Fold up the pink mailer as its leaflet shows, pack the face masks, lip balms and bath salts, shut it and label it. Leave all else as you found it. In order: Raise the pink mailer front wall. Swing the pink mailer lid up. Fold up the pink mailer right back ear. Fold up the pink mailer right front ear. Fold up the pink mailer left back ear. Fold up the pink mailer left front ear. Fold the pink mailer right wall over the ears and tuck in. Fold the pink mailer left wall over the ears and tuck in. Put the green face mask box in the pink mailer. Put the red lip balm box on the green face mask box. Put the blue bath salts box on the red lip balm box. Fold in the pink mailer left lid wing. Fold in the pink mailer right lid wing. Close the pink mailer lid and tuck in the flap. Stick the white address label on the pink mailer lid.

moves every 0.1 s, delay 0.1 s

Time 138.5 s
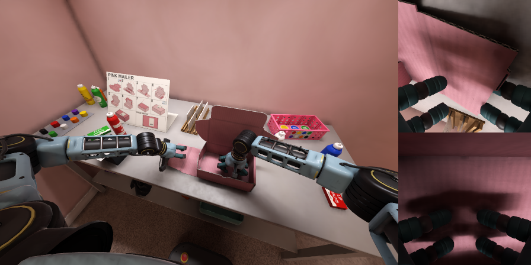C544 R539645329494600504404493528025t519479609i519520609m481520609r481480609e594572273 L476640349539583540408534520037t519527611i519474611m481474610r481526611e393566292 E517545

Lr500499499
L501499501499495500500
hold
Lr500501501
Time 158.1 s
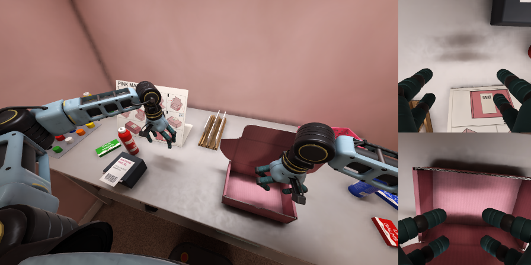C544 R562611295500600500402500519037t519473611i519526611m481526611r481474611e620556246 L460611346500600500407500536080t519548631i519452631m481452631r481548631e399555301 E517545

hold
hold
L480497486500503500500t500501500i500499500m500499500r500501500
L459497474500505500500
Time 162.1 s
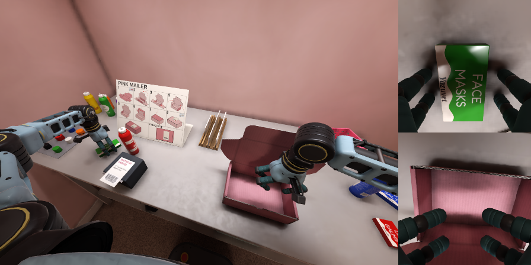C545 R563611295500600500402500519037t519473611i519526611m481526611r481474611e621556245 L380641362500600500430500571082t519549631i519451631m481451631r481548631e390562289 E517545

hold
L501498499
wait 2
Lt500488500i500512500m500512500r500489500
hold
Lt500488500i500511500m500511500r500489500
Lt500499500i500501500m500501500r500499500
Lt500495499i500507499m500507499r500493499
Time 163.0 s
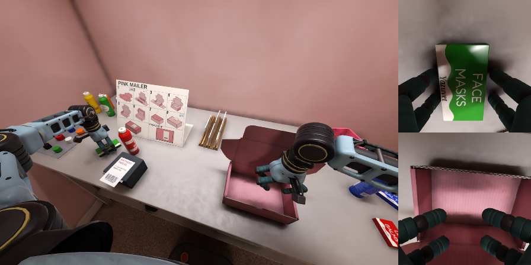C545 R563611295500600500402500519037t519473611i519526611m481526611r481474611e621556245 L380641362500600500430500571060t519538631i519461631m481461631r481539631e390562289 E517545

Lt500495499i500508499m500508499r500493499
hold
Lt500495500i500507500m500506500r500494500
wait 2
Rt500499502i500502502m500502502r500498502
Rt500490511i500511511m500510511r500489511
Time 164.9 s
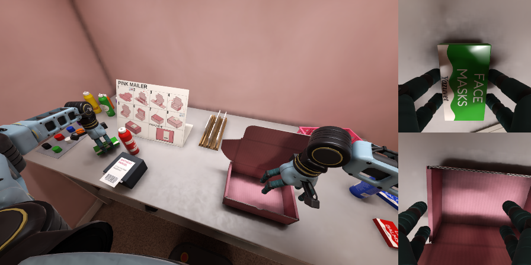C545 R572612292500600500402500519093t519446631i519555632m481555632r481446631e625556236 L381634360500600500430500571054t519535631i519464631m481465631r481535631e388560285 E517545

R574507477t500502500i500495500m500494500r500501500 L531459439500497500500
R574508478500501499500t500507500i500489500m500488500r500513500 L536463436500497500500
R574508478t500503500i500497500m500497500r500504500 L543467436499497500500e486491446
R575508478i500497500m500497500 L553472443499497499500e492495458
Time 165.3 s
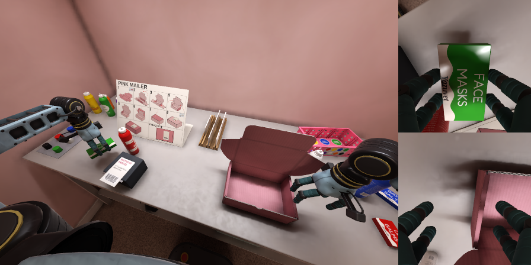C544 R595614287499600500402499520076t519453631i519546632m481546632r481453631e628557217 L389621345499600501428499569054t519535631i519464631m481465631r481535631e380555269 E517545

R575508478t500511500i500485499m500484499r500515499 L563479452499496499500
R575508478500501499500t500500499i500500499m500500499r500499500 L572488463499496499500
R574508478t500498500 L577494472499496499500
R574508478i500507500 L581498479499497499500
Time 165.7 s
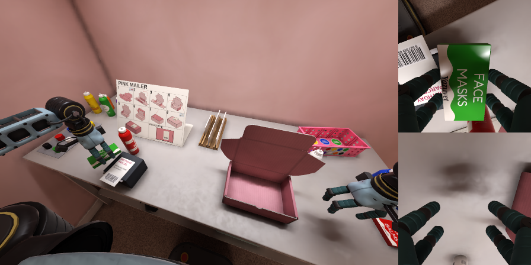C544 R617617281499600500402499521058t519462631i519536631m481536631r481464631e627556205 L406614330499600502425498566054t519534631i519464631m481465631r481535631e378553258 E517545

R574508478500501499500m500504500 L582500482499497499500
R574508478 L583501483499497499500
R574507479 L583501483499497499500
R574507478500501499500 L583502483499497499500
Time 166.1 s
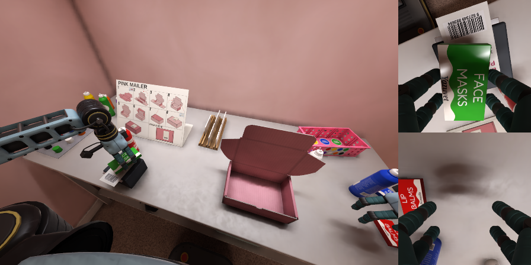C544 R640619274499600500402499522070t519457631i519543631m481543631r481457631e626556199 L431613324499600501423498564054t519534631i519464631m481465631r481535631e380554267 E517545

R570507480 L583501483499497498500e530510565
R551505485 L583501483500496498500e540509567
R530503491 L584501483500496499500
L583501483500496499500
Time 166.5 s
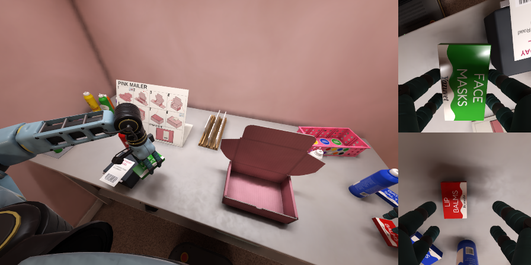C544 R661622268499600500403499523070t519457631i519543631m481543631r481457631e626556201 L456614319499600500421499561054t519534631i519464631m481465631r481535631e387557286 E517545

L583501483
L583501483500497499500
L583501483500497499500e578507549
L583501483500497499500e581506540
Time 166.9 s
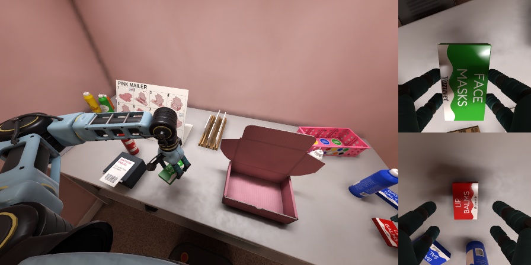C544 R664622267500600500403500523070t519457631i519543631m481543631r481457631e626556201 L481614314499600500419499558054t519534631i519464631m481465631r481535631e405560305 E517545

L584501483500497498500e585504531
L584501483500497498500e585502523
L583502483500496498500e586503514
L583501483500496499500
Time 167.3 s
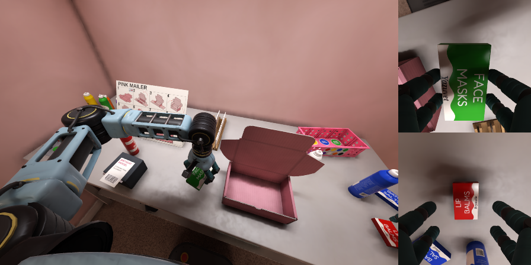C544 R664623267500600500403500523070t519457631i519543631m481543631r481457631e626556201 L506615309499600500417499555054t519534631i519464631m481465631r481535631e431562317 E517545

L583501483500496499500
L583501483
L582502484500497498500
L579506489500497498500
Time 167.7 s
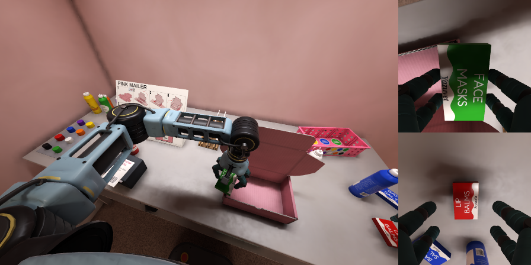C544 R664622267500600500403500523070t519457631i519543631m481543631r481457631e625556201 L531615305498600500414498552054t519534631i519464631m481465631r481535631e456562317 E517545

L572514494500497498500
L553528497
L531542499
R498499499 L513551499
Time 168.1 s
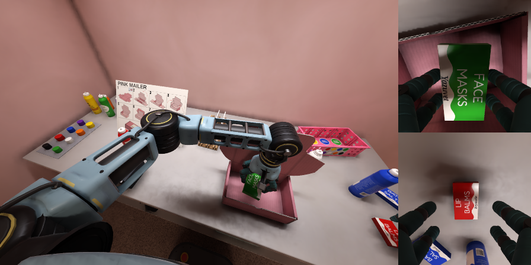C544 R664622267500600500403500523070t519457631i519543631m481543631r481457631e625556201 L554619303498600499413499549054t519534631i519464631m481465631r481535631e478563310 E517545

L504553500
L500546499
L500535499
L499521498
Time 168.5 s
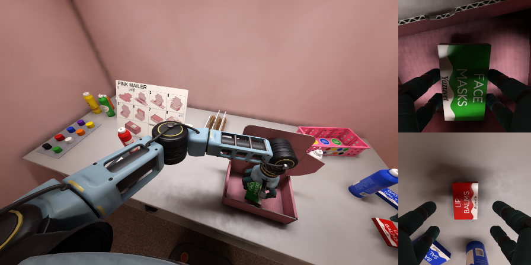C544 R663622267500600500403500523070t519457631i519543631m481543631r481457631e625556201 L557634303499600500413500549054t519534631i519464631m481465631r481535631e481570307 E517545

L499510499
hold
hold
hold
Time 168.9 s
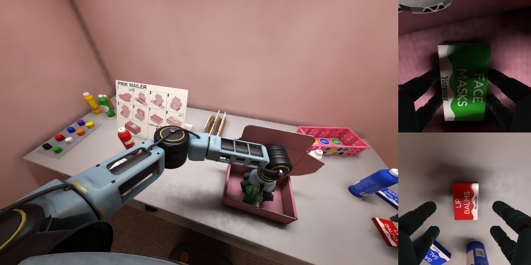C544 R663622267500600500403500523070t519457631i519543631m481543631r481457631e625556201 L557640303500600500413500549054t519534631i519464631m481465631r481535631e481573306 E517545

hold
hold
hold
R498498500
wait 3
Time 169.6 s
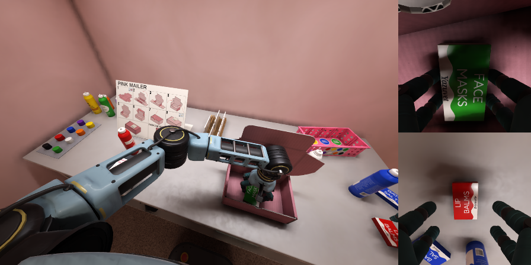C544 R663622267500600500403500523070t519457631i519543631m481543631r481457631e625556201 L557640303500600500413500549054t519534631i519464631m481465631r481535631e481573306 E517545

L499500499t500497499i500505499m500505499r500496499
Lt500499500i500502500m500502500r500499500
Lt500501500i500499500m500499500r500501500
Lt500503500i500497500m500496500r500503500
Lt500505500i500495500m500494500r500505500
Lt500511500i500489500m500489500r500511500
Lt500509500i500492500m500492500r500509500
Lr500506500
